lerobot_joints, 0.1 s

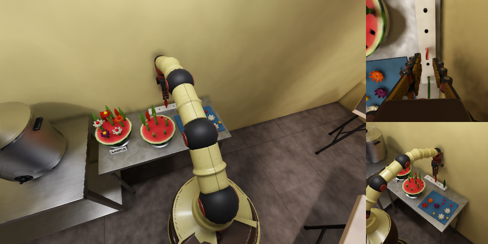R joints 19 56 12 47 0 64 -89, 796 -258 176, 0 0 -100, 94 -34 0, 24. Torso joints 299. Camera 41 144 982, 47 -36 -81, -60 -80 0
{"j1.pos": 18.6, "j2.pos": 56.3, "j3.pos": 11.9, "j4.pos": 47.2, "j5.pos": -0.1, "j6.pos": 64.1, "j7.pos": -89.0, "grip.pos": 18, "t1.pos": 299.4}

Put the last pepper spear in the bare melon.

{"j1.pos": 18.7, "j2.pos": 57.8, "j3.pos": 12.3, "j4.pos": 46.6, "j5.pos": 0.0, "j6.pos": 63.0, "j7.pos": -89.0, "grip.pos": 19, "t1.pos": 299.4}
